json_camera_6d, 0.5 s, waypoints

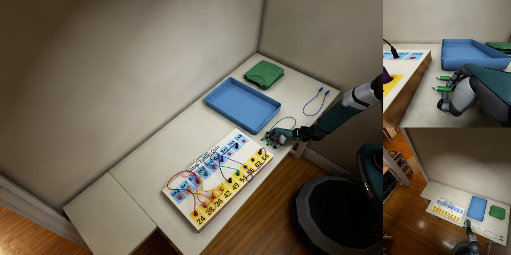R 403 86 1285, -53 70 49, -41 -71 57, 5, tips 19 32 106, 18 62 108, 6 43 74. Base. Camera 1098, -8 -61 -79
{"arm": {"position": [0.403, 0.086, 1.285], "rotation": [-0.744, -0.100, -0.660, -0.412, -0.709, 0.572], "gripper": 0.005, "thumb": [0.019, 0.032, 0.106], "index": [0.018, 0.062, 0.108], "middle": [0.006, 0.043, 0.074]}, "base": [0.000, 0.000, 0.000]}

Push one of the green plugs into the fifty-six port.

{"arm": {"position": [0.403, 0.089, 1.288], "rotation": [-0.748, -0.101, -0.656, -0.412, -0.705, 0.578], "gripper": 0.000, "thumb": [0.019, 0.042, 0.103], "index": [0.020, 0.050, 0.103], "middle": [0.006, 0.043, 0.072]}, "base": [0.000, 0.000, 0.000]}
